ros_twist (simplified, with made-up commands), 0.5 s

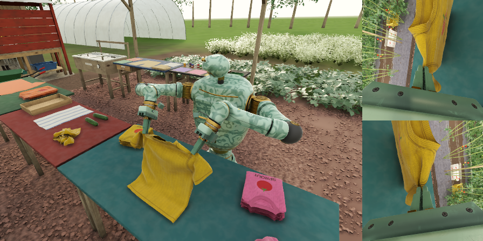R 579 -170 283, 58 24 -78, 79 7 61, 3. L 576 123 284, 58 -26 -77, -79 7 -61, 2. Base. Camera 1125 462 786, -71 -52 -48, -59 81 -2

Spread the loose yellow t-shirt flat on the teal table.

right_twist: {linear: {x: -0.087, y: 0.001, z: -0.075}, angular: {x: -0.04, y: 0.04, z: 0.07}}
right_gripper: {position: 0.002}
left_twist: {linear: {x: -0.086, y: 0.001, z: -0.078}, angular: {x: 0.06, y: 0.03, z: -0.07}}
left_gripper: {position: 0.000}
cmd_vel: {linear: {x: 0.000, y: 0.000}, angular: {z: 0.000}}
